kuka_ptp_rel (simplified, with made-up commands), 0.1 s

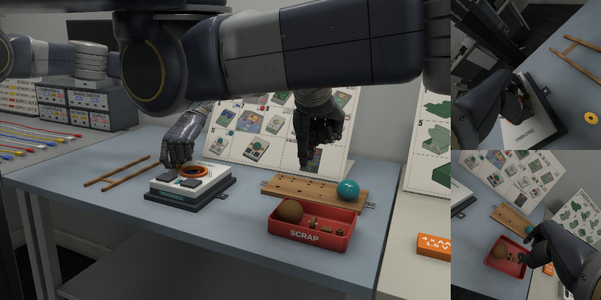R joints 97 100 -87 133 74 -57 45, 370 -295 153, 0 0 -100, 100 0 0, 12, tips 15 28 124, 15 66 126, 6 44 74, -10 40 66, -21 39 59. L joints 7 83 -96 60 114 -106 -131, 423 39 49, 0 0 -100, 99 -11 0, 9, tips 18 -30 106, 18 -63 108, 7 -45 63, -10 -43 56, -22 -42 51. Torso joints 518. Base. Camera -270 -466 382, 83 45 -32, 48 -88 0

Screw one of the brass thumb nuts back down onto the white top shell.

R: PTP_REL {A1 0.04, A2 -0.14, A3 -0.24, A4 0.02, A5 -0.26, A6 0.11, A7 0.00}
R: GRIP(12.2)
L: PTP_REL {A1 3.93, A2 -0.47, A3 0.26, A4 2.54, A5 2.09, A6 5.11, A7 8.82}
L: GRIP(11.7)
L: SET_index({index_x 0.8, index_y -1.5, index_z -0.1})
L: SET_middle({middle_x 0.0, middle_y 0.2, middle_z 3.5})
L: SET_ring({ring_x 0.1, ring_y 1.3, ring_z 2.2})
L: SET_little({little_x -0.4, little_y 1.0, little_z 1.0})
SET_torso({t1 0.9})
